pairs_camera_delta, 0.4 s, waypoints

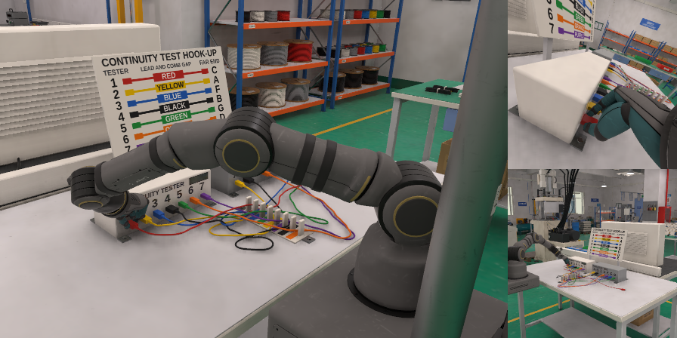R -276 118 992, -28 68 68, 71 -33 62, 2, tips 8 30 103, 13 53 106, 6 37 53. Base. Camera 525, 3 -93 -37

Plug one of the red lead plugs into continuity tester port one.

position x=+4 y=+2 z=-2 rotation rx=+0.2 ry=-0.5 rz=+0.1 grip=-2 thumb thumb_x=+1 thumb_y=+0 thumb_z=+0 index index_x=+0 index_y=-1 index_z=+0 middle middle_x=+0 middle_y=+0 middle_z=+0 | base forward=+0 left=+0 turn_left=+0.0
